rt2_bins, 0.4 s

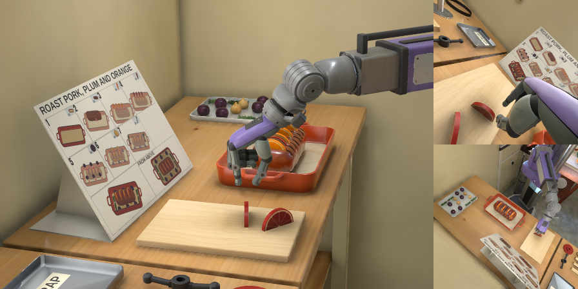R 463 515 95, 1 -1 -100, 86 51 0, 5, tips 15 30 122, 15 65 123, 6 36 86, -9 31 79, -18 32 70. Base. Camera -222 1684 648, 51 -79 -33, -84 -54 -2

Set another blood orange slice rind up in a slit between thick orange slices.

0 122 141 119 129 128 126 240 128 128 128 128 128 128 128 128 128 128 128 128 128 128 128 128 128 128
